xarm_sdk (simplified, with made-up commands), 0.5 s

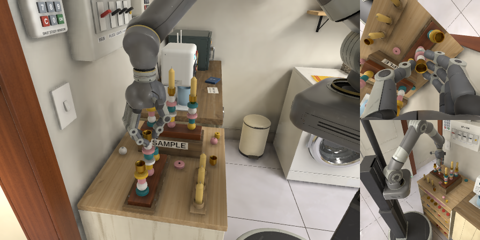R 452 410 191, 0 0 -100, 26 97 0, 24, tips 0 -22 175, 30 18 176, 0 25 178, -30 18 177. Base. Camera -43 728 564, 65 -59 -48, -66 -75 2
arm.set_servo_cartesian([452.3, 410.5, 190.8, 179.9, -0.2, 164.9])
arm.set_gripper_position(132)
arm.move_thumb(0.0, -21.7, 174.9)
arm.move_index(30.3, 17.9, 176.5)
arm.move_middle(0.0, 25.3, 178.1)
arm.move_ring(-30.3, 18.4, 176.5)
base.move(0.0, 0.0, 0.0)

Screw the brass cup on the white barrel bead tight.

arm.set_servo_cartesian([451.1, 411.6, 190.5, 180.2, 0.1, 101.1])
arm.set_gripper_position(51)
arm.move_thumb(0.0, -15.0, 172.8)
arm.move_index(30.3, 18.5, 176.5)
arm.move_middle(0.0, 17.2, 176.1)
arm.move_ring(-30.3, 18.1, 176.6)
